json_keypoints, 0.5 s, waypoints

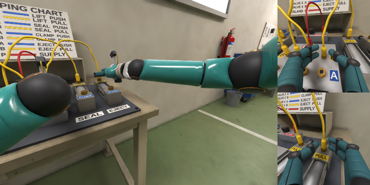R 754 -100 100, 88 44 -16, 45 -89 4, 24, tips 0 -21 146, 12 20 147, -12 20 146. L 625 86 79, 94 25 -22, 24 -97 -11, 25, tips 0 21 145, 12 -20 147, -12 -20 147. Base. Head -25 20. Camera 186 -39 196, 85 -40 -34, -42 -91 0
{"right": {"points": [647.8, -152.3, 119.4, 744.1, -80.2, 99.1, 763.8, -119.7, 100.6], "thumb": [0.0, -21.1, 145.5], "index": [11.5, 20.2, 146.9], "middle": [-11.5, 20.0, 146.3]}, "left": {"points": [511.5, 55.7, 104.9, 629.9, 64.7, 76.6, 619.3, 107.7, 81.3], "thumb": [0.0, 21.4, 145.3], "index": [11.5, -20.3, 146.7], "middle": [-11.5, -20.2, 146.5]}, "base": [0.0, 0.0, 0.000], "head": [-0.435, 0.348]}

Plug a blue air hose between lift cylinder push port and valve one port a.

{"right": {"points": [597.7, -181.5, 183.6, 691.6, -107.1, 160.7, 712.7, -145.6, 164.3], "thumb": [0.0, -20.9, 145.5], "index": [11.5, 20.1, 146.9], "middle": [-11.5, 19.9, 146.4]}, "left": {"points": [456.4, 54.7, 169.3, 574.5, 59.7, 139.0, 565.9, 102.9, 145.2], "thumb": [0.0, 21.3, 145.3], "index": [11.5, -20.4, 146.4], "middle": [-11.5, -20.1, 146.6]}, "base": [0.1, 0.2, 0.000], "head": [-0.435, 0.347]}
